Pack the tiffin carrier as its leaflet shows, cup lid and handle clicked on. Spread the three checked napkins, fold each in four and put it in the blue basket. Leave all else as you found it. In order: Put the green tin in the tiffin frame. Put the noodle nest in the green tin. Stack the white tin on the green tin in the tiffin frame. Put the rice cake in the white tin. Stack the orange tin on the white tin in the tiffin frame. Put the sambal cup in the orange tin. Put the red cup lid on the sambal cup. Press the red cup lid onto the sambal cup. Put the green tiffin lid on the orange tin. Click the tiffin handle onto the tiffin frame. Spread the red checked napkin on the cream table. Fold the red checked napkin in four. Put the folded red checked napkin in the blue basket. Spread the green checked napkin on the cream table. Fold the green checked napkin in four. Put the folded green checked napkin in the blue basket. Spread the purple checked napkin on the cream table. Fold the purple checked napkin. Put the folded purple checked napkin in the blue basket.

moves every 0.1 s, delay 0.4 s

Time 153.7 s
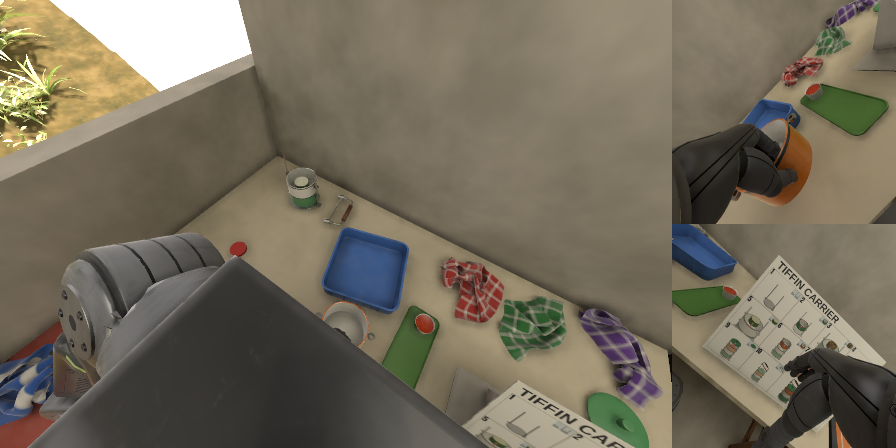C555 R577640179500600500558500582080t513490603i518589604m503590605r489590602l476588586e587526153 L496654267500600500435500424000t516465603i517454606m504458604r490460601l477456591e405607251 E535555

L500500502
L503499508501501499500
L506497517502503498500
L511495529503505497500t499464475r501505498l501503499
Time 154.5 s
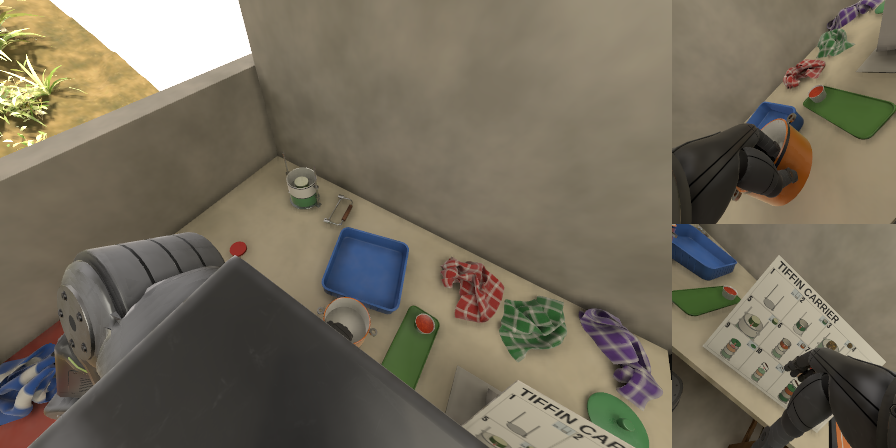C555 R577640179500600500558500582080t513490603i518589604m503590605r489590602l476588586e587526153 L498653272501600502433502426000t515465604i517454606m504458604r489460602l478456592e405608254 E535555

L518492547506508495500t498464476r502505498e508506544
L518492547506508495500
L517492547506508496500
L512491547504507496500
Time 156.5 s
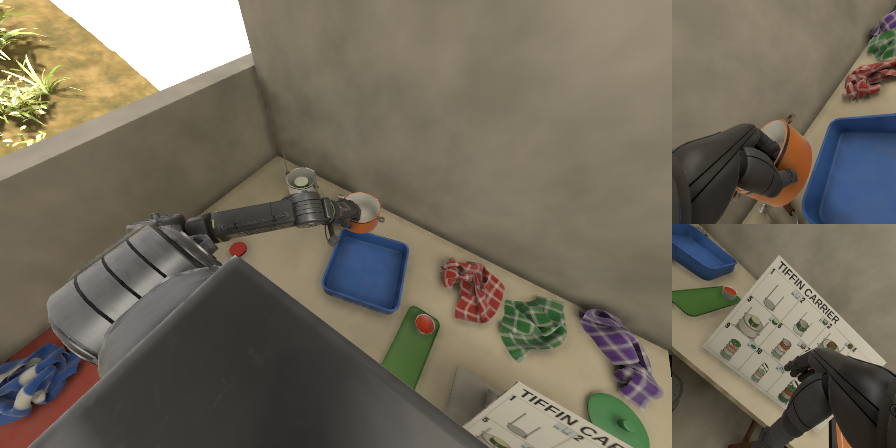C555 R577640178500600500558500582080t513490603i518589604m503590605r489590602l476588586e587526152 L506636351514598513420519442000t515465604i517454606m504458603r489460602l479457592e409595312 E535555

L469477534
L469477534
L469476534
L469476534
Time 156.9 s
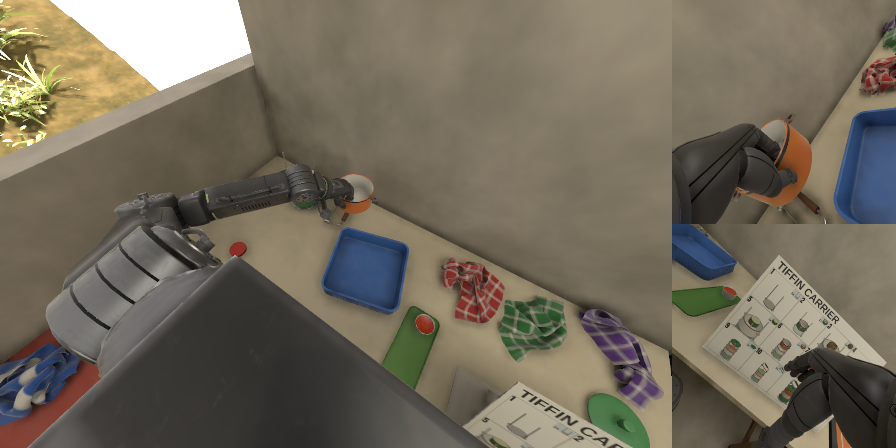C555 R577640178500600500558500582080t513490603i518589604m503590605r489590602l476588586e587526152 L500630364514598513420519442000t515465604i517454606m504458603r489460602l478457591e406586317 E535555

L468478533
L466484532
L462491531
L459497530
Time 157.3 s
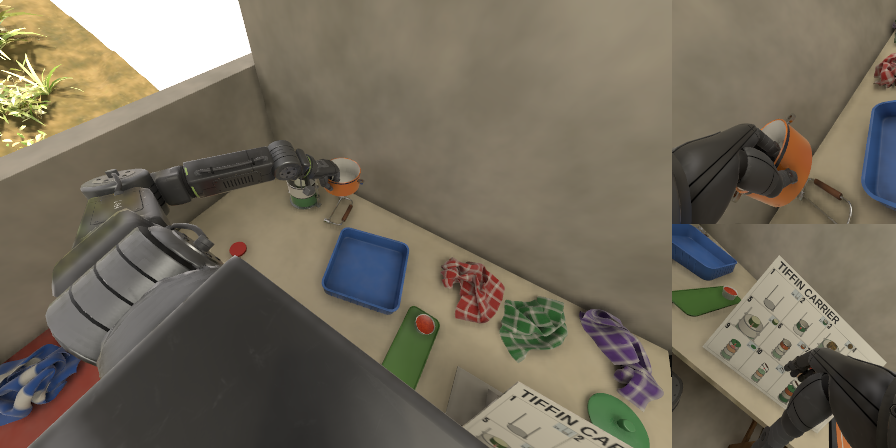C555 R578640178500600500558500582080t513490603i518589604m503590605r489590602l476588586e587526152 L489622376514598513420519442000t515465604i517454606m504458603r489460602l478457591e401574319 E535555

L458499529
L458500529
L459500529
L459501529
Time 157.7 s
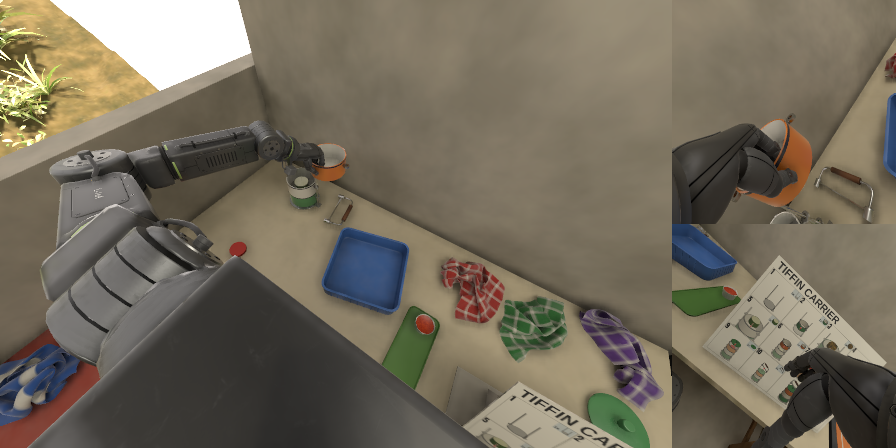C555 R578640178500600500558500582080t513490603i518589604m503590605r489590602l476588586e587526152 L478618387514598513420519442000t515465604i517454606m504458603r489460602l478457591e399566319 E535555

L460501528
L465500524
L473500518
L484499510
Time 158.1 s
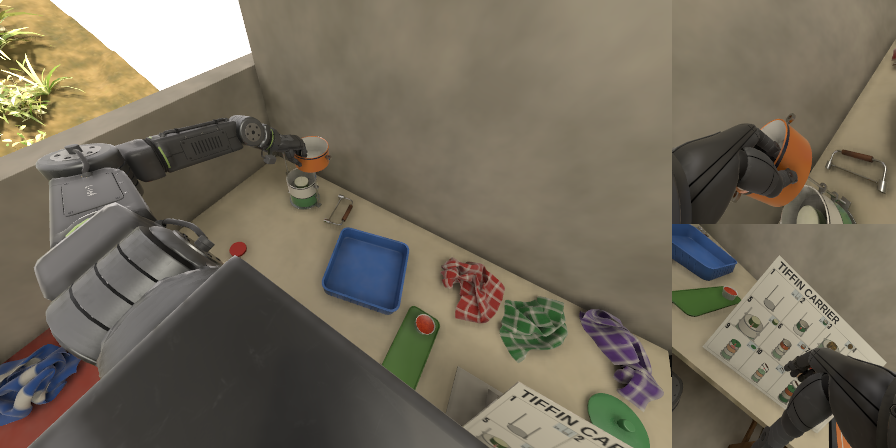C555 R578640178500600500558500582080t513490603i518589604m503590605r489590602l476588586e588526152 L464619397514598513421519442000t515465604i517454606m504458603r489460602l478457591e398565319 E535555

L493499504
hold
hold
hold
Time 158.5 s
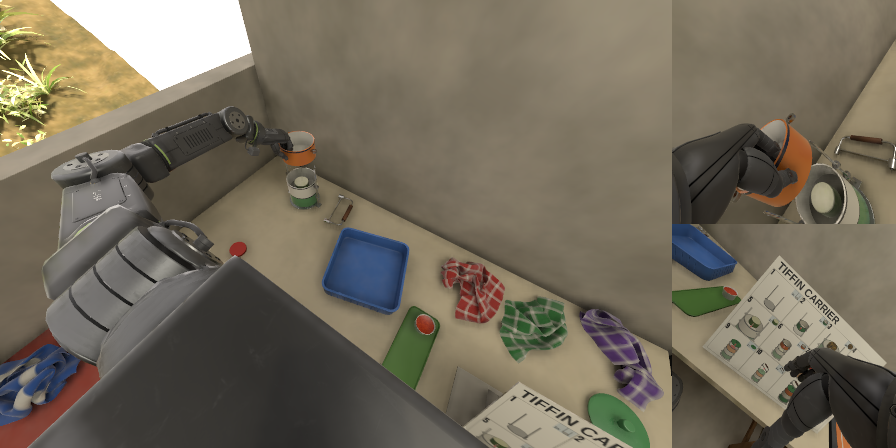C555 R578640178500600500558500582080t513490603i518589604m503590605r489590602l476588586e588526152 L454619404514598513421519442000t515465604i517454606m504458603r489460602l478457591e400569319 E535555

L500499499501500500500
hold
L500501499i497529483l500503499
L500505499
L500510499
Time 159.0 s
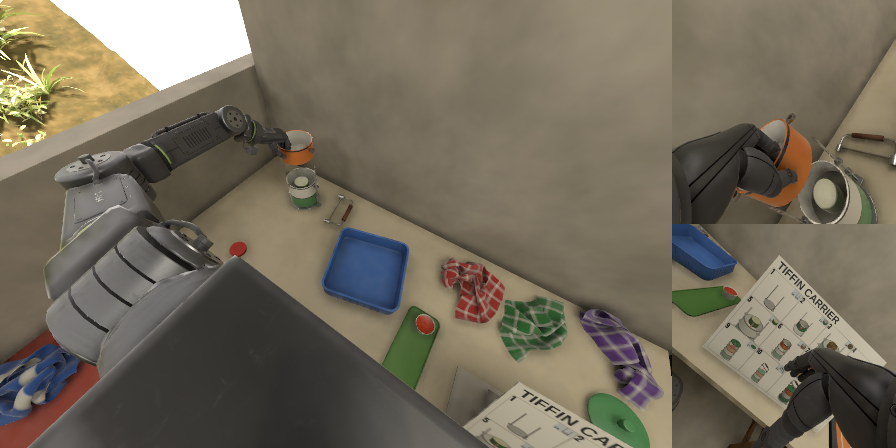C555 R578640178500600500558500582080t513490603i518589604m503590605r489590602l476588586e588526152 L453619404514598513421519442000t515465604i517454606m504458603r489460602l478457591e400569319 E535555

L500514499e503506501
L500517498
L500517498501500500500
L500515498
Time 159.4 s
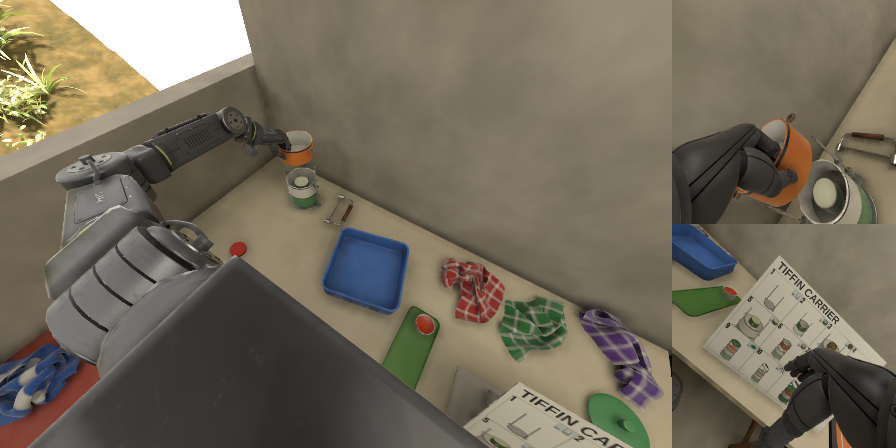C555 R578640178500600500558500582080t513490603i518589604m503590605r489590602l476588586e588526152 L453621404514598514420519443000t515466604i518454606m504459603r489460602l478457591e400570319 E535555

L500511499
L500506499
hold
L500500499
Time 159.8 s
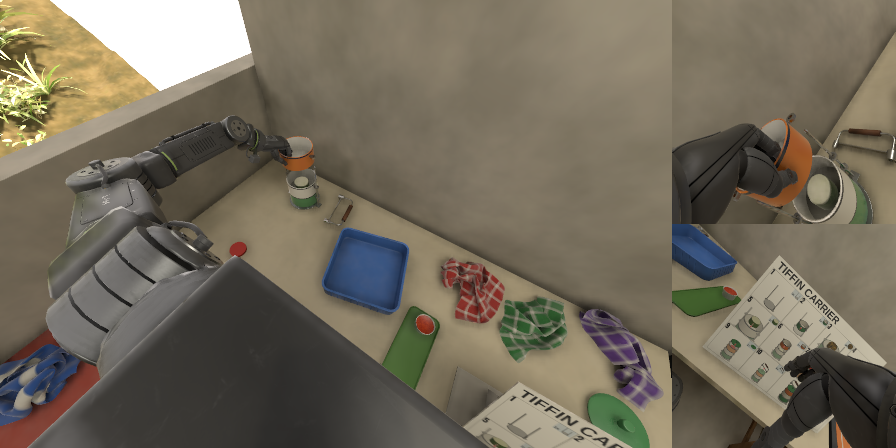C555 R578640178500600500558500582080t513490603i518589604m503590605r489590602l476588586e588526152 L453627404514598514420519443000t515466604i518454606m504459603r489460602l478457591e401573319 E535555

hold
hold
hold
hold
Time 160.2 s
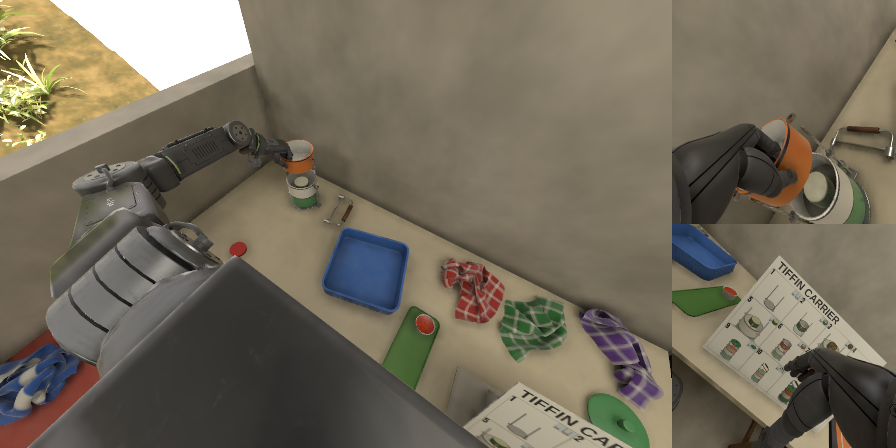C555 R578640178500600500558500582080t513490603i518589604m503590605r489590602l476588586e588526152 L453629404514598514420519443000t515466604i518454606m504459603r489460602l478457591e402574319 E535555

L500498497
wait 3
L500498499
hold
hold
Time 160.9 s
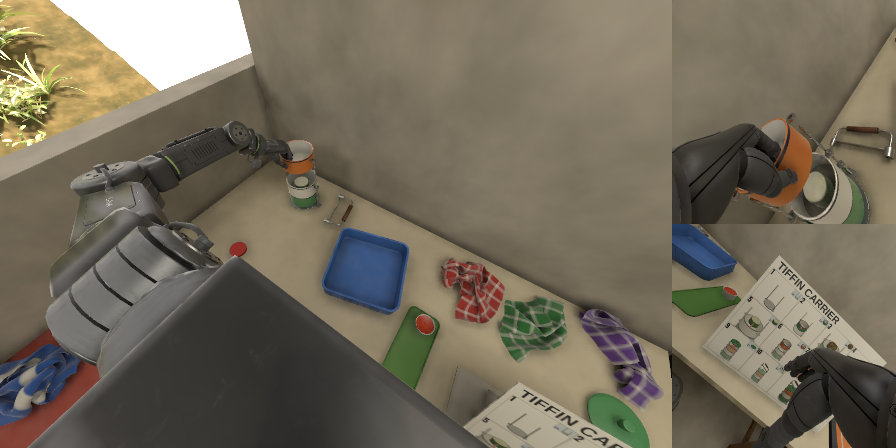C555 R578640178500600500558500582080t513490603i518589604m503590605r489590602l476588586e588526152 L453629404514598514420519443000t515466604i518454606m504459603r489460602l478457591e401574319 E535555

L501503500
L501507500501500501500i497528483l500504498
L501511501
L501511501
L501508501500500501500
hold
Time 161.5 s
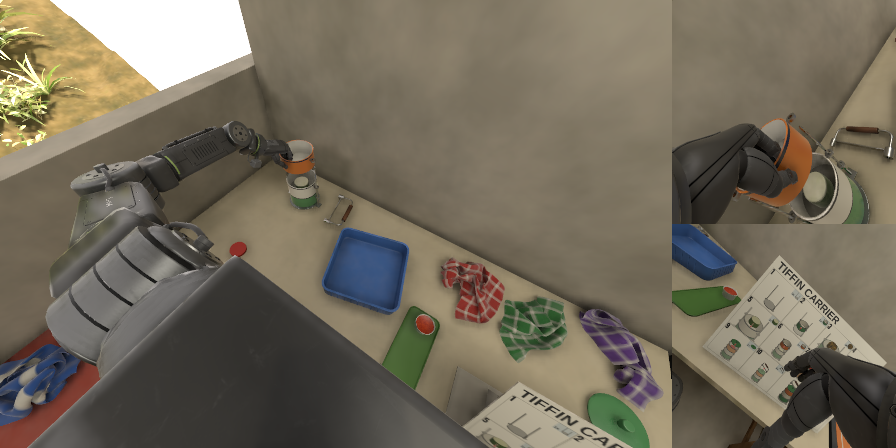C555 R578640178500600500558500582080t513490603i518589604m503590605r489590602l476588586e588526152 L454630404513598514420519443000t515466604i518454606m504459603r489460602l478458591e402574319 E535555

hold
hold
hold
L500499499
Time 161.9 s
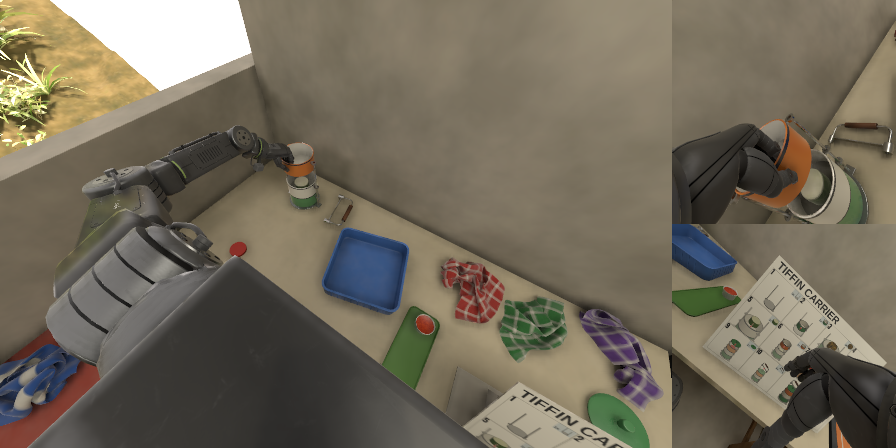C555 R578640178500600500558500582080t513490603i518589604m503590605r489590602l476588586e588526152 L454633404512598514420518443000t515466604i518454606m504459603r490461601l478459591e403577319 E535555

L500500499
L500502499
L500504499
L500505499
L500505499t497464476i497529482m500507496r501503499l502503499
L499505499
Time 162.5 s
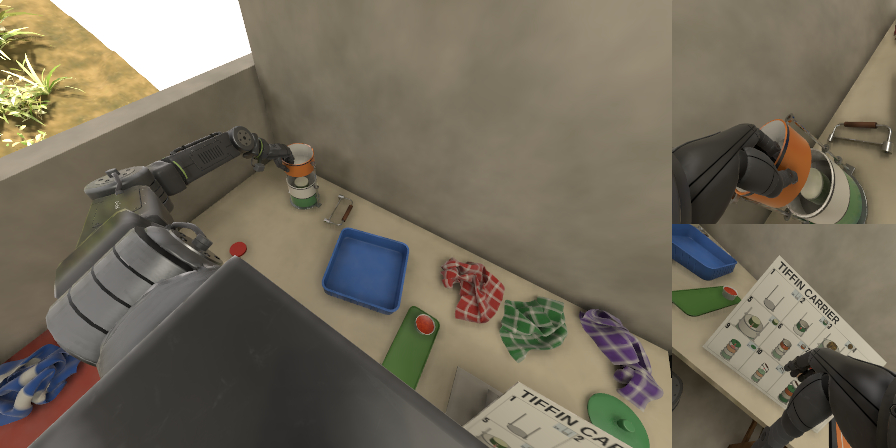C555 R578640178500600500558500582080t513490603i518589604m503590605r489590602l476588586e588526152 L454634404512598514420518443000t515466604i518454606m504459603r490461601l478459591e404577320 E535555

L499505499
L500505499
L500505499
L500505499
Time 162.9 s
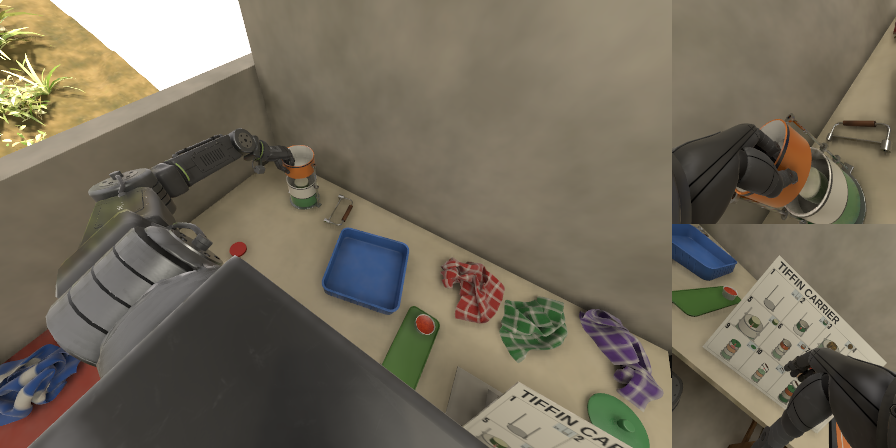C555 R578640178500600500558500582080t513490603i518589604m503590605r489590602l476588586e588526152 L454636404512598514420518443000t515466604i518454606m505459603r490461602l478458591e404578319 E535555

L500505499
L500505499
L500506499501500499500
L500506498
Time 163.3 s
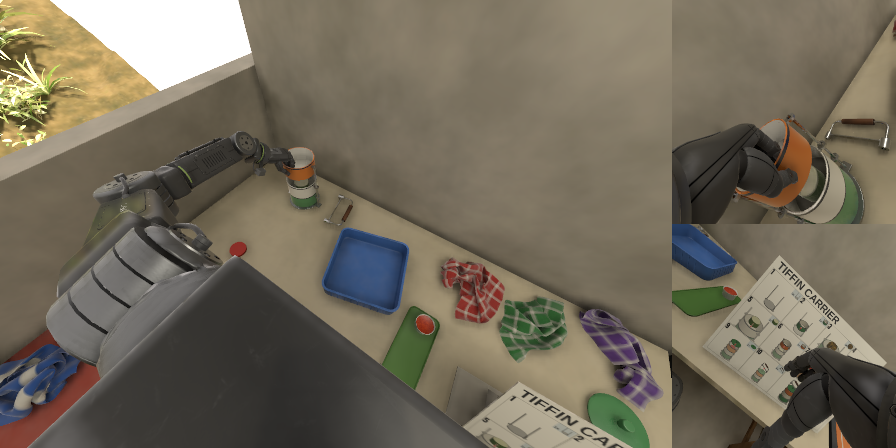C555 R578640178500600500558500582080t513490603i518589604m503590605r489590602l476588586e588526152 L454638404512598514420518443000t515466604i518454606m505459603r490461602l478458591e405580319 E535555

L500506498
L500505499
L499505499
L499505499
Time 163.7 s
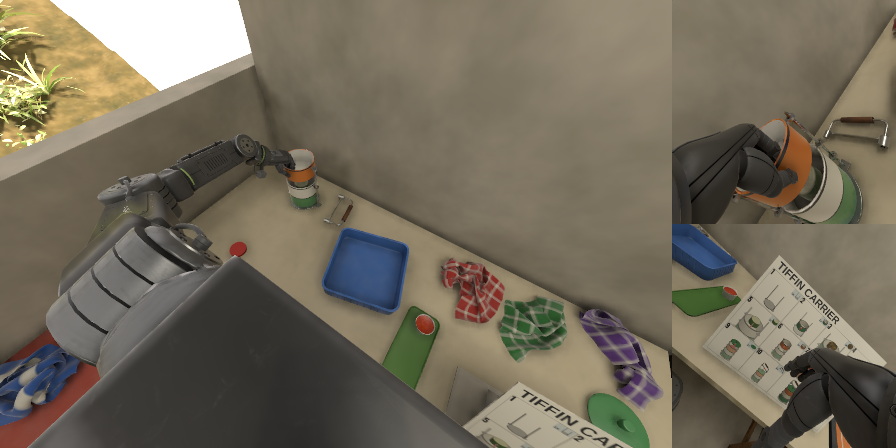C555 R578640178500600500558500582080t513490603i518589604m503590605r489590602l476588586e588526152 L454640404513598515420519443000t515466604i518454606m505459603r490461602l478458591e406581319 E535555

L500505499
L500505499
L500505499
L500505499
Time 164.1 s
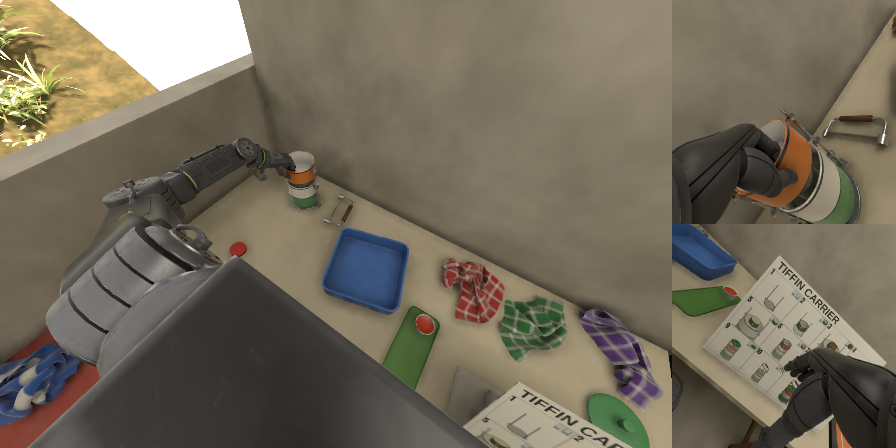C555 R578640178500600500558500582080t513490603i518589604m503590605r489590602l476588586e588526152 L454642404513598515420519443000t515466604i518454606m505459603r490461602l478458591e406583319 E535555

L500505499
L500505499
L500506499
L500505499
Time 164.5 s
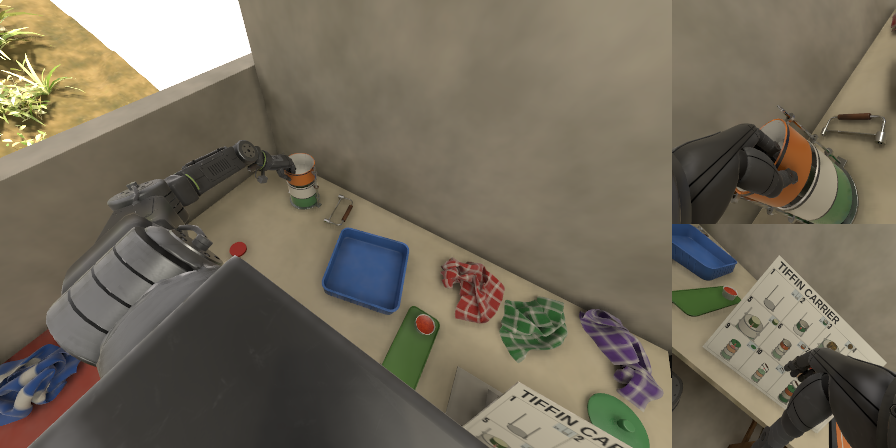C555 R578640178500600500558500582080t513490603i518589604m503590605r489590602l476588586e588526152 L454645404513598515420519443000t515466604i518454606m505459603r490461602l478458591e407584319 E535555

L500505499
L500505499
L500506499
L500506499
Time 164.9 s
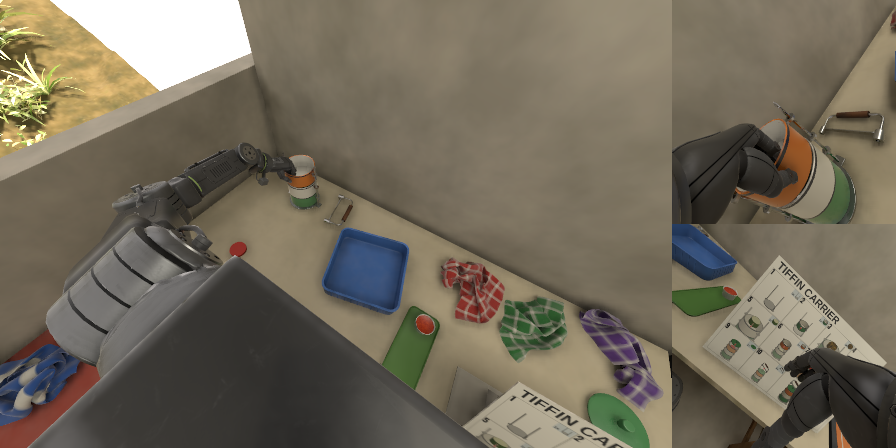C555 R578640178500600500558500582080t513490603i518589604m503590605r489590602l476588586e588526152 L454647404513598515420519443000t515466604i518454606m505459603r490461602l478458591e409586319 E535555

L500499499
hold
Lr501504498l500503499
L499499500
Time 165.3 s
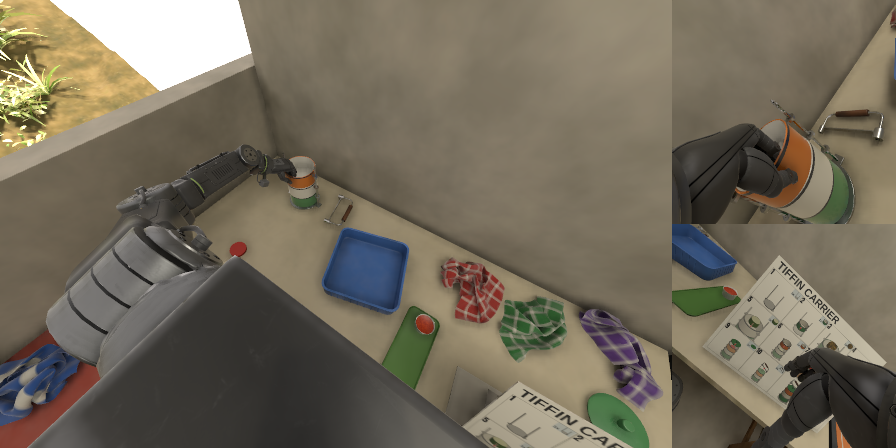C555 R578640178500600500558500582080t513490603i518589604m503590605r489590602l476588586e588526152 L454648405513598515420519443000t515466604i518454606m505459603r490461602l478458591e409587319 E535555

hold
hold
Lt497480491i499515493m500504498r500502499l500502499
Lt501500500i500501500m500501500r500501500l501500500
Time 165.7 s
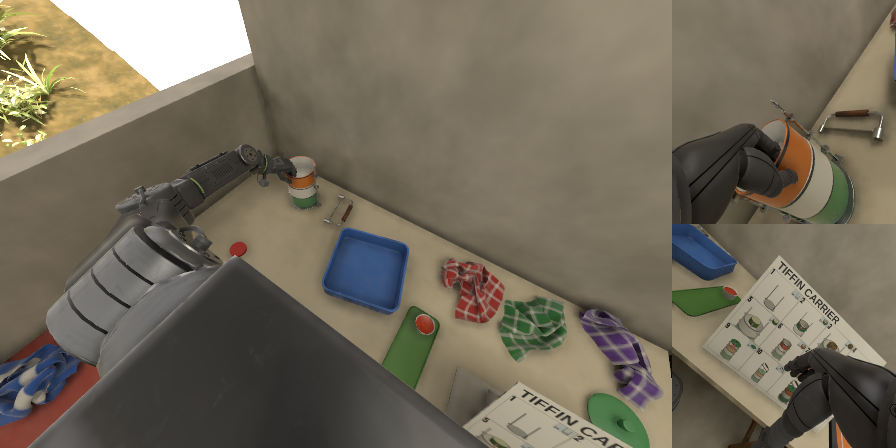C555 R578640178500600500558500582080t513490603i518589604m503590605r489590602l476588586e588526152 L454648404513598515420519443000t515466604i518454606m505459603r490461602l478458591e409586319 E535555

Lt500501500i500499500m500499500r500499500l500499500
Lt499501500i499498500m500498500r500498500l499498500
Lt499501499i499498499m500497499r500497500l499498500
Lt499502500i500498500m500497500r500497500l499497500
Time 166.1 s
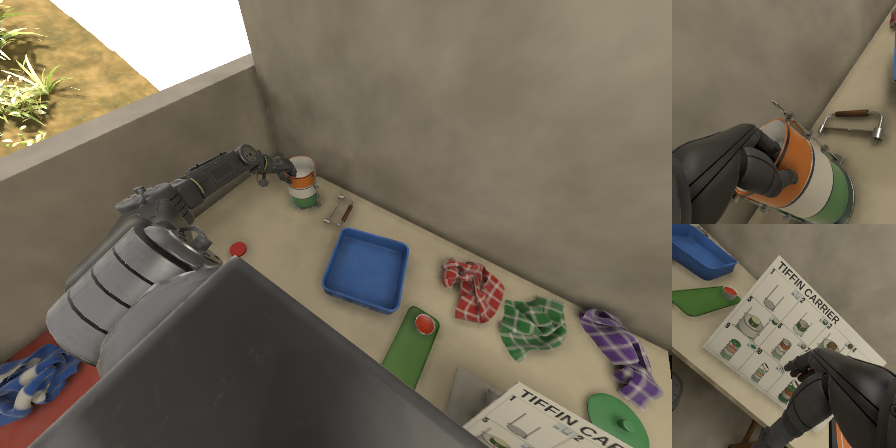C555 R578640178500600500558500582080t513490603i518589604m503590605r489590602l476588586e588526152 L454647404513598515420519443000t516467604i519454606m505459604r490461602l478458591e409586319 E535555

Lt498508500i500492499m500491501r500487501l499490500
L500500499499500500500t497514500i500487499m499485502r500484501l499486500
Lt498511500i500489499m499486501r500487500l499486500
Li500494500r500491499l500489500
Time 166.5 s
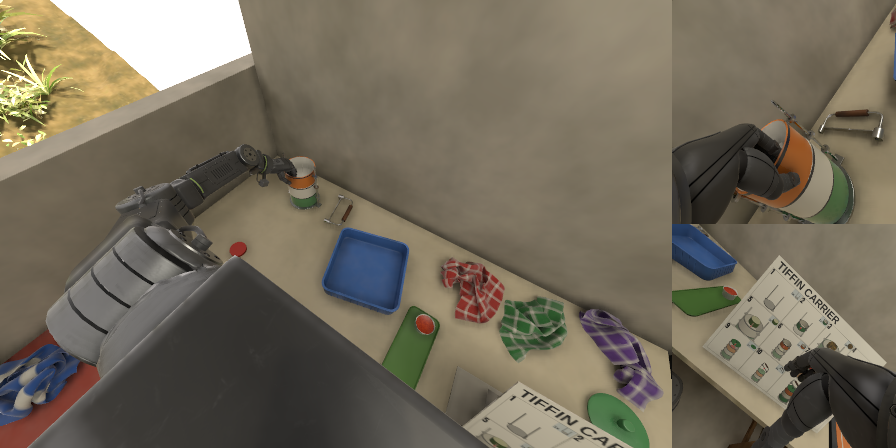C555 R578640178500600500558500582080t513490603i518589604m503590605r489590602l476588586e588526152 L454648404513598515420519443004t516469604i517451606m505456603r490458602l478456591e409586319 E535555

Lt499502500r500495499l500494500
L500499500
Li500501500
hold
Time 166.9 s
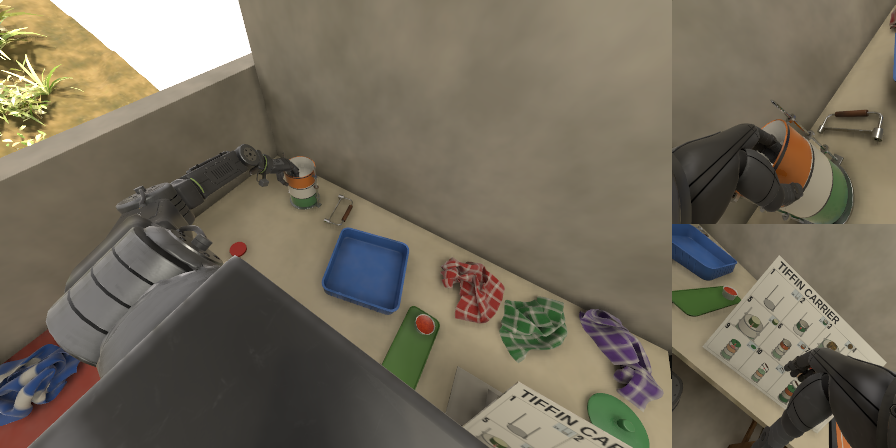C555 R578640178500600500558500582080t513490603i518589604m503590605r489590602l476588586e588526152 L454648404513598514420519443029t513481604i518439605m504441605r490442602l477440591e409586319 E535555

hold
L500492498m499500500
L499484498
L498473497
L499466496t500503500i500497500m500496500r500496500l500497500
L504468489499502501500t500509500i500491500m500491500r500491500l500494500
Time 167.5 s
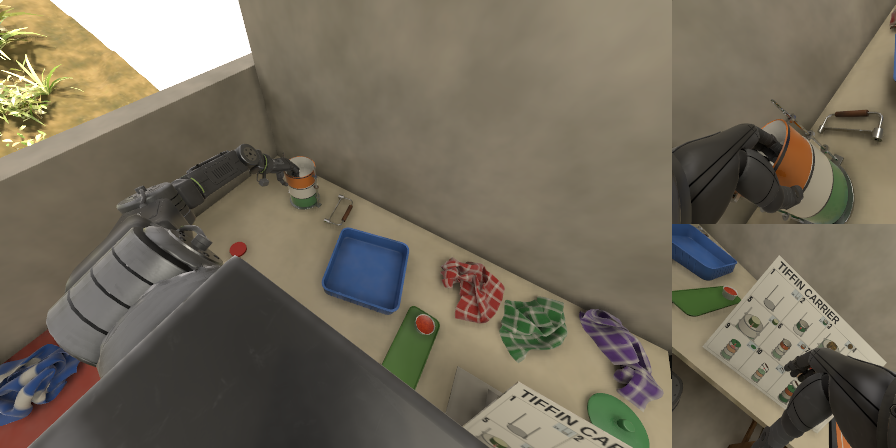C555 R578640178500600500558500582080t513490603i518589604m503590605r489590602l476588586e588526152 L454648404513598514420519443030t513482604i518440605m504440605r490439602l477437591e409586319 E535555

L510477480498504503500t500514500i500486500m500486500r500486500l500489500
L516487471496505504500t500512500i500488500m500488500r500488500l500491500
L520493465495507505500
L521496463494507505500
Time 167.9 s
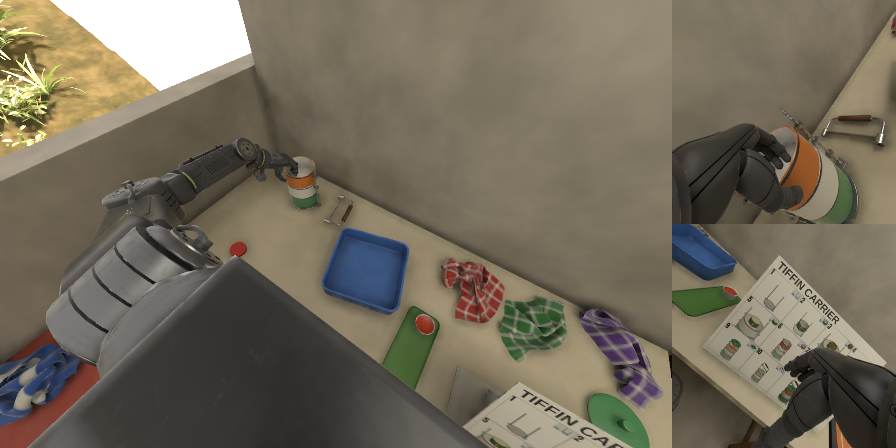C555 R578640178500600500558500582080t513490603i518589604m503590605r489590602l476588586e588526152 L453639403513598514420518442033t513483604i518438605m503438605r490437602l477436592e404579319 E535555

L522497462494508505500l500499500
L522497463494507505500
L521497464495507505500l500498499
L518498468495506505500
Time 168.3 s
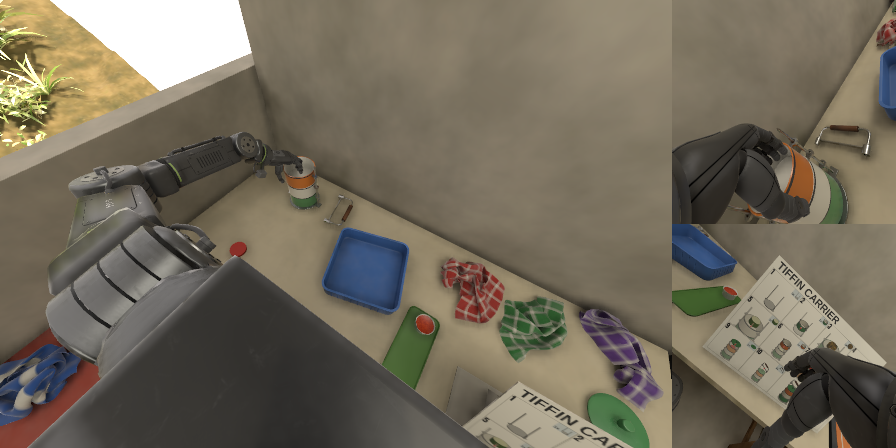C555 R578640178500600500558500582080t513490603i518589604m503590605r489590602l476588586e588526152 L458634394508599510416512447059t513496604i518425605m503425605r490424602l477425592e399572318 E535555

L514498475496505504500
L509499484
hold
L501499498500501500500
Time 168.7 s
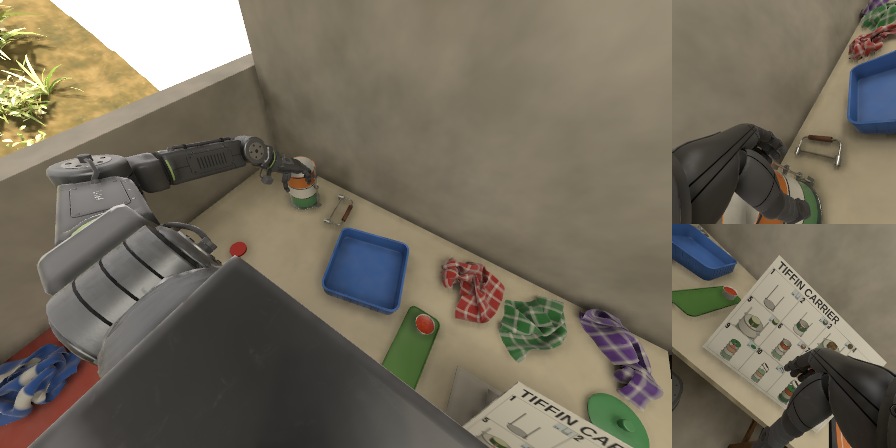C555 R578640178500600500558500582080t513490603i518589604m503590605r489590602l476588586e588526152 L465634382503600503412504453060t513497604i518425605m503424605r490424602l477424591e398567318 E535555

hold
hold
hold
Li500499500l500499500
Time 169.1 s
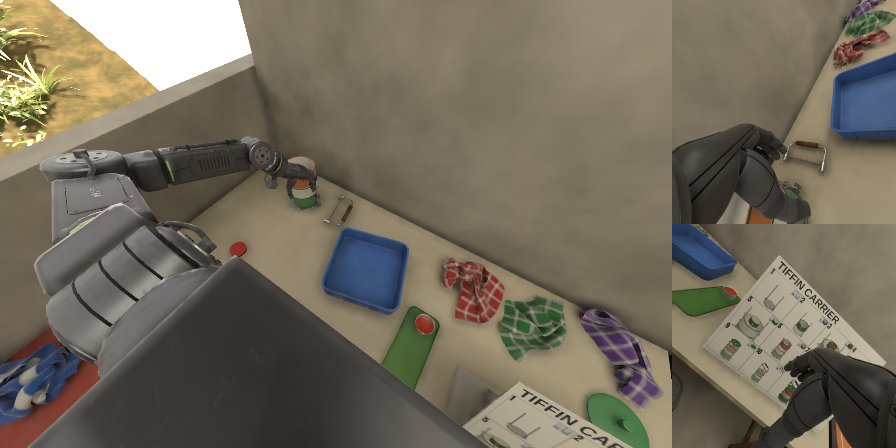C555 R578640178500600500558500582080t513490603i518589604m503590605r489590602l476588586e588526152 L468633377500600500410500456060t513497604i518425605m503424605r490424602l477423591e398566318 E535555

Lt500503501i501496501m501498501r500506500l500500501
Lt500508500i501491500m501493501r500526491l501516503
Lt500511499i502489499m502489500r501541472l505538494
Lt500510498i502491498m501489499r502534458l506544472
Li501495499l503526458
Lr501503481l500506466
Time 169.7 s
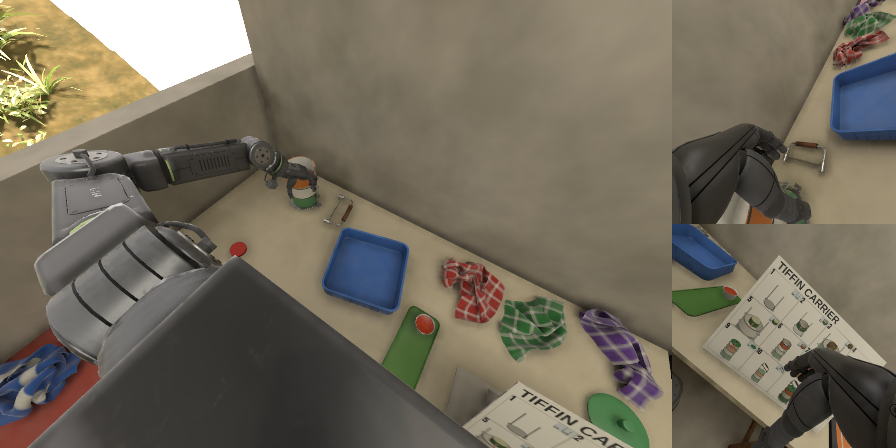C555 R578640178500600500558500582080t513490603i518589604m503590605r489590602l476588586e588526152 L468633377500600501410500457067t512500605i518420606m504422606r490433601l477426592e398566318 E535555

Ll499497486
Lr500499497l501500497
Lr500500498l500500498
hold
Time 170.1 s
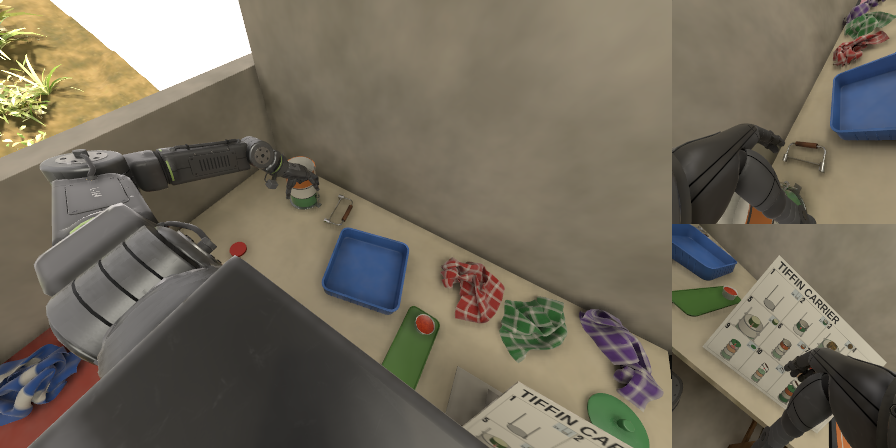C555 R578640178500600500558500582080t513490603i518589604m503590605r489590602l476588586e588526152 L468633377500600501410500457081t512510603i520410604m505411605r492467559l482468555e398566318 E535555

Lr500500499
L501500499
L506501493500502500500
L513502486500504500500
L522504476500507500500
L530506468500510500500
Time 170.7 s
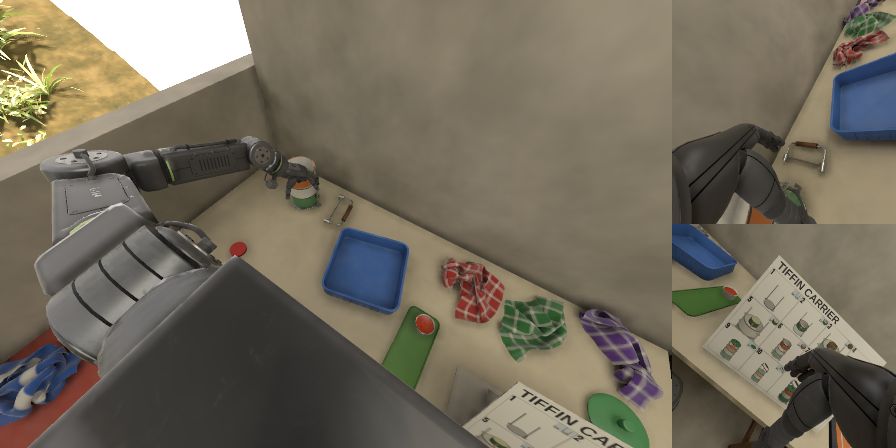C555 R578640178500600500558500582080t513490603i518589604m503590605r489590602l476588586e588526152 L468633377500600501410500457081t512510603i520411604m505411605r492466555l482467550e398566318 E535555

L535508463499512500500
L538508460499513500500
L538508460499513499500
L538508459500513499500
